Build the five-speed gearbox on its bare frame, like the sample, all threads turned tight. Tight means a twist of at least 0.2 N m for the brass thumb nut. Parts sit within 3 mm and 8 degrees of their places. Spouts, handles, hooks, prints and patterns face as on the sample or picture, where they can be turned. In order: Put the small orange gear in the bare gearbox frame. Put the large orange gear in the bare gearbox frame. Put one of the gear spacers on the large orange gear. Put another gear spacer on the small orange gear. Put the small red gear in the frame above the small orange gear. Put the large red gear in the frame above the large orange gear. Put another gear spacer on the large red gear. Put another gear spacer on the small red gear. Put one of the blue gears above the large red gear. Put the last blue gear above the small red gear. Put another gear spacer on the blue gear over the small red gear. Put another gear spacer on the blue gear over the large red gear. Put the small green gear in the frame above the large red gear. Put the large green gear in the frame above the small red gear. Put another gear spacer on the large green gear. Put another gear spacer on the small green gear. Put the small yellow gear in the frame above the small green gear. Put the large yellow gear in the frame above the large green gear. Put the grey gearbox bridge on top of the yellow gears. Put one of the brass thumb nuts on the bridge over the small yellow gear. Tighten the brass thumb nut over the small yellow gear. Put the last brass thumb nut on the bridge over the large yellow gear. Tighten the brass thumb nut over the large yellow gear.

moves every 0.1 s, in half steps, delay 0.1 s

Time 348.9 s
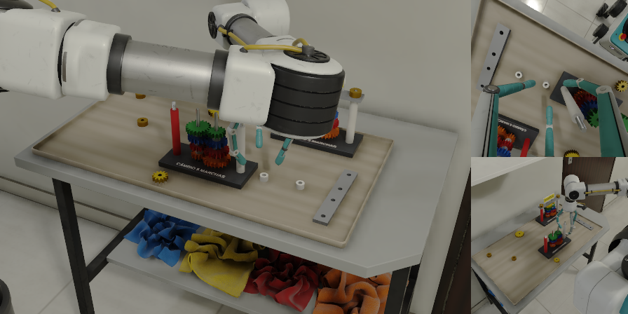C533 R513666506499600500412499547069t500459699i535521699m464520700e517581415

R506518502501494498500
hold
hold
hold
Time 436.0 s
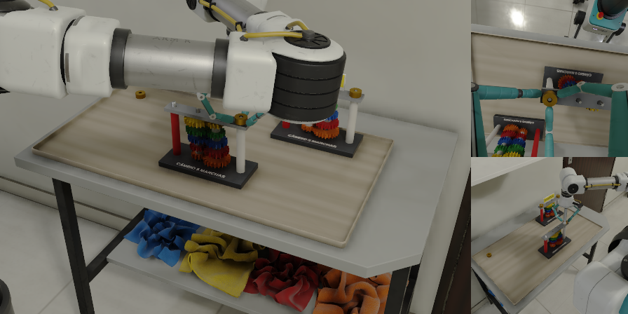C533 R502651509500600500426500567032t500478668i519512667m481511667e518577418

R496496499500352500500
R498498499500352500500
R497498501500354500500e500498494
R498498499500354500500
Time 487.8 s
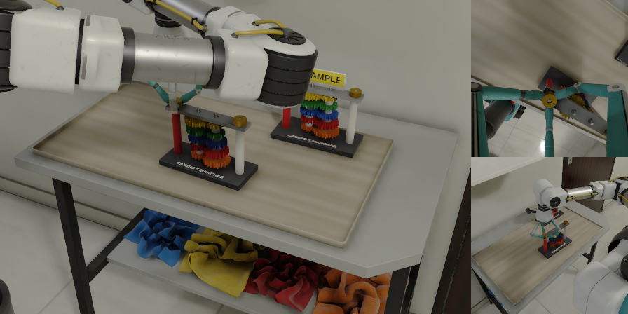C533 R468652527500600500588500452022t500483666i515508666m485509667e513588448

hold
hold
Rt500503499i496498498m504498498
R498496499500492500500t500500499i499500500m501500500
R498496499500456500500t500499500i501500500m499500500
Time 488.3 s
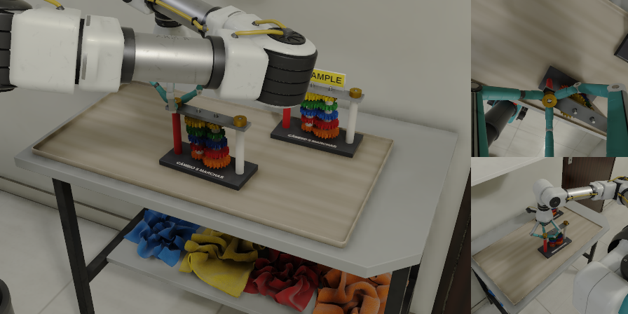C533 R468652527500600500587500450022t500482666i515508666m485509667e513588448

R496496499500416500500t500498500i502501500m499501500
R496496499500384500500t500498500m498501500
R496496499500368500500t500498500i502501500m498502500e504486495
R498496499500362500500
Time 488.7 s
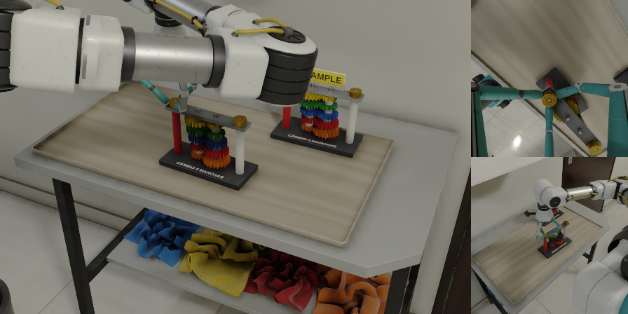C533 R468651526500600500600500494027t500480666i517509667m482510667e513587448

R498498499500360500500i502501500m499501500
R497498501500360500500t500499501m499501500
R496498499500360500500i501501501
R496498499500362500500t500499501i501501501e503488497
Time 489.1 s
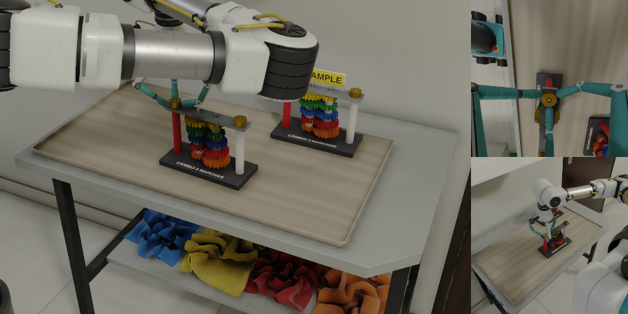C533 R468651527500600500575500566031t500478667i519510667m481511667e513585448

R496498499500362500500
R498498499500362500500t500499500
R498496499500360500500
R498498499500360500500e503488497
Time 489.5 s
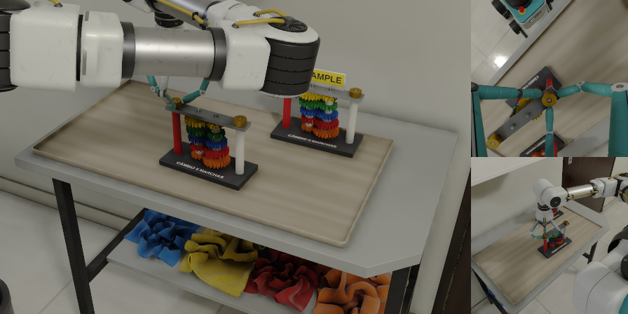C533 R468651527500600500507500600032t500477667i520511668m480511667e514584448

R498498499500360500500
R497498501500360500500
R497496501501360498500
R496498499501362498500
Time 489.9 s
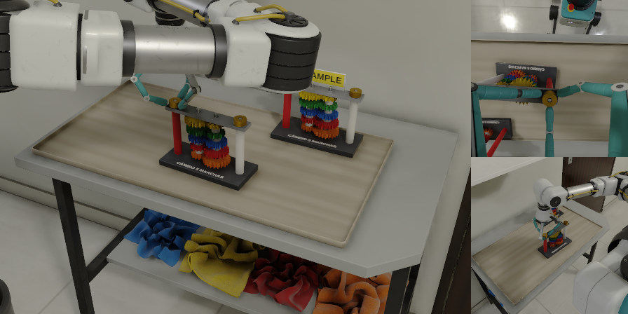C533 R468651527500600500434500575033t500477667i520511668m480511667e514582447

R496498499501362498500e501490498
R496498499500360500500
R498496499500360500500
R498498499500360500500
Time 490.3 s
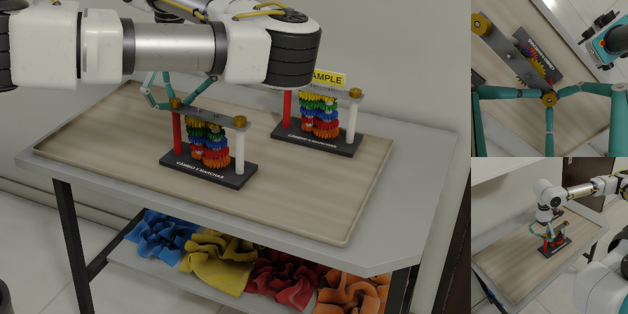C533 R467651527500600500400500507033t500477667i520511668m480511667e514581448

R498498499501362498500e503488497
R498500499501362498500
R496500499501368498500
R496500499500404500500
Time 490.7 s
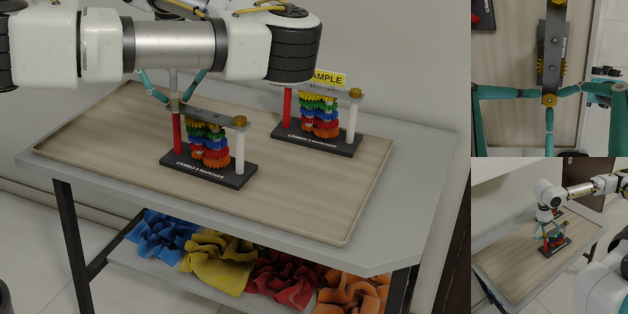C533 R468651527500600501424500435033t500477667i520511668m480511667e514579448

R496498499500446500500
hold
hold
hold
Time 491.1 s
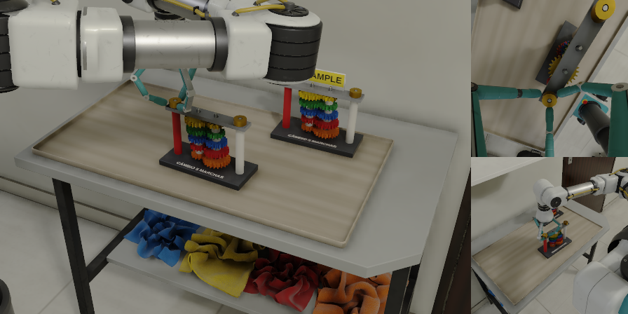C533 R467652526500600501449500414033t500477667i520511668m480511667e515579448

hold
Rt500505500i496498500m504497500
hold
Rt500505500i496498500m504497500
R498498499500508500500t500502499i497498499m503499499
